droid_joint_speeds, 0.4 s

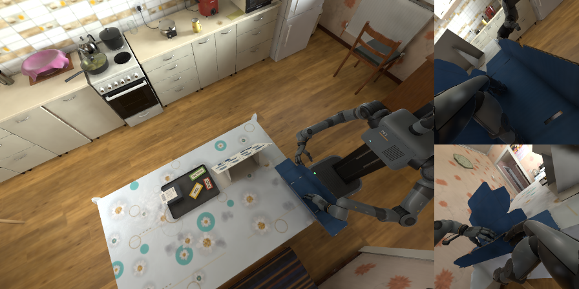R joints -17 24 4 113 99 -57 7, 446 -167 54, -6 97 -22, 100 6 0, 62, tips 17 7 124, 27 86 125, 6 86 125, -16 86 121. L joints 31 35 -34 96 70 -70 -46, 568 91 18, 8 1 -100, -12 99 0, 96, tips 17 13 122, 29 -106 123, 6 -107 125, -18 -107 121. Torso joints 595. Base. Camera 1182 35 1403, -13 -43 -89, -90 42 -7

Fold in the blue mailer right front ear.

[-0.01, -0.23, -0.40, 0.17, -0.76, 0.67, 0.46, 0.35, 0.000, 0.000, 0.000, 0.000, 0.000, 0.000, 0.000, 0.000, 0.000, 0.000, 0.000, 0.000, 0.00, 0.00, 0.00, 0.00, 0.00, 0.00, 0.00, 0.00, 0.000, 0.000, 0.000, 0.000, 0.000, 0.000, 0.000, 0.000, 0.000, 0.000, 0.000, 0.000, 0.000, 0.000, 0.000, 0.000]
